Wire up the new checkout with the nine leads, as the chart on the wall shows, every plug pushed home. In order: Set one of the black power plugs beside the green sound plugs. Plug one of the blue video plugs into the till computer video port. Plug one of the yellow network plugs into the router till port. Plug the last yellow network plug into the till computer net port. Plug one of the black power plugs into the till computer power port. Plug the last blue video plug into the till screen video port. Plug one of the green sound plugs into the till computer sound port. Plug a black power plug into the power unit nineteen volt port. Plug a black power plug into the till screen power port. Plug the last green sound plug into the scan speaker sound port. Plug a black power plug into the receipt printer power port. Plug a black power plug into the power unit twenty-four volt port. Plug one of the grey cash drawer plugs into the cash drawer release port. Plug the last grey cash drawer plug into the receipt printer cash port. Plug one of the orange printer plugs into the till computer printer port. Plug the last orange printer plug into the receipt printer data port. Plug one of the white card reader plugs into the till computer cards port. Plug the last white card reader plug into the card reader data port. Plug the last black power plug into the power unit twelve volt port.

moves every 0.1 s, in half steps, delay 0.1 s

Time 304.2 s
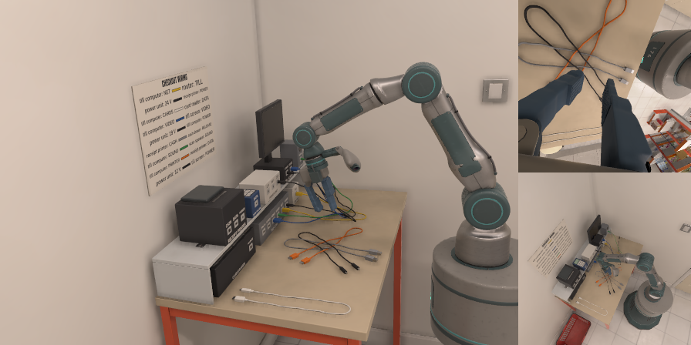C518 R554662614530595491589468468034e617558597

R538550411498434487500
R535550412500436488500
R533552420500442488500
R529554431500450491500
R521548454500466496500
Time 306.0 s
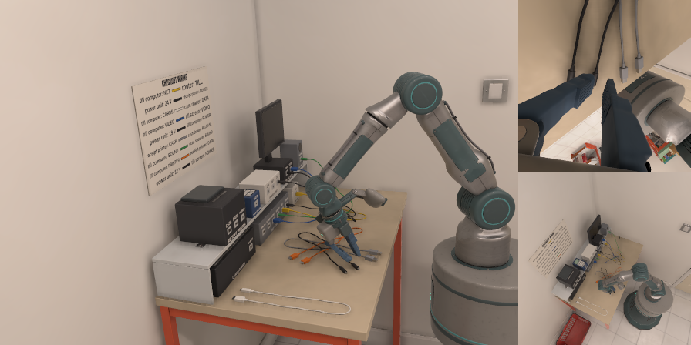C518 R565687587540590516584456533013e607562581

R507538504500496500500
R503530502
R503522499
R503516499
R503510502
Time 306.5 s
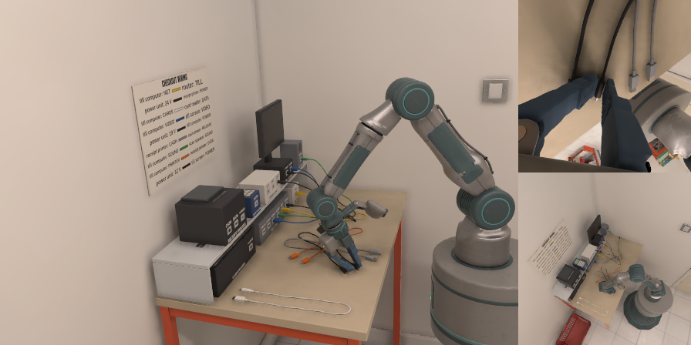C518 R566695587540590517583456534012e603565581

R503510502
hold
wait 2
R507508504501500498497
hold
hold
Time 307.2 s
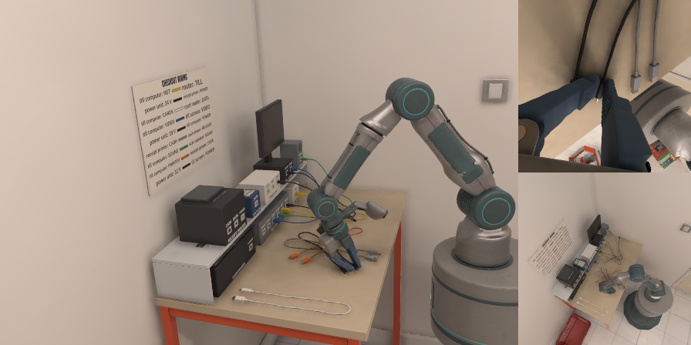C518 R565695587539591517584458535009e603565581

hold
hold
hold
hold
hold
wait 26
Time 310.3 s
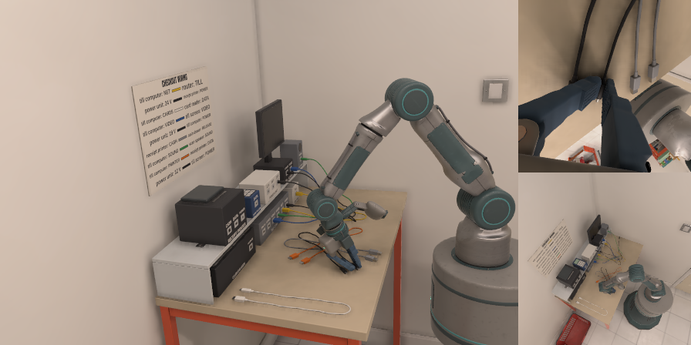C518 R566695587540590517583456534008e602566581

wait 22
R504504500
R503500502
R503486504499504502500
R501468507499510502500
R500442516496520503500
R497426526491532504500
R497418539487548507500
R495418550483558509500
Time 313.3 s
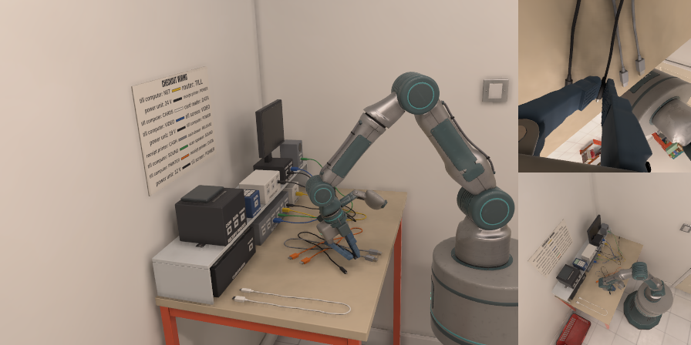C518 R565683591540592506589460520008e612560588

R494420556483564511500
R492424560481568514500
R492428564482568515500
R492428569486568517500
R492434576488566518500
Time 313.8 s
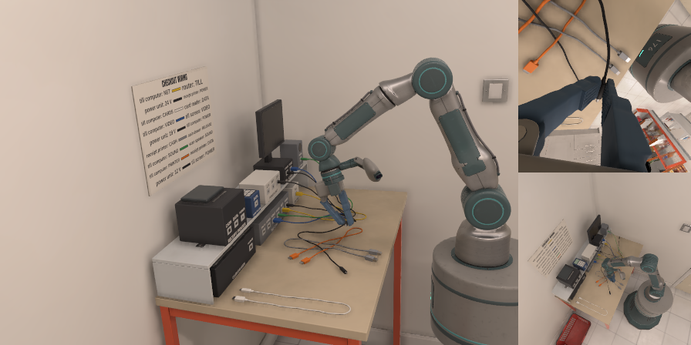C518 R563663607521594472591471470008e628553599

R494442581490566522500
R496450589492566523500
R498452595495566522500
R497454599499566522500
R497454599502564522500
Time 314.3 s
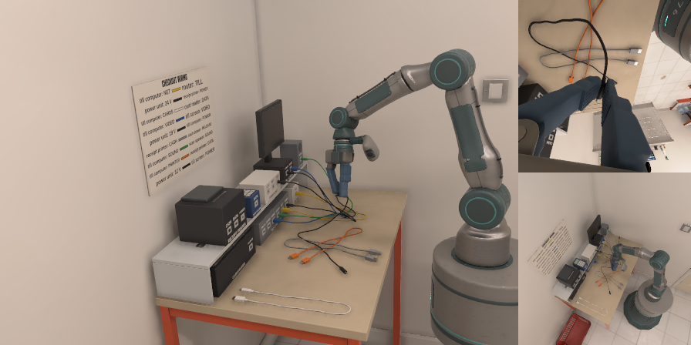C518 R561649630481591463562482424008e643550601

R501454601503564523500
R502456604503562523500
R507458607506558522500
R511458609506556522500
R512460610508554523500
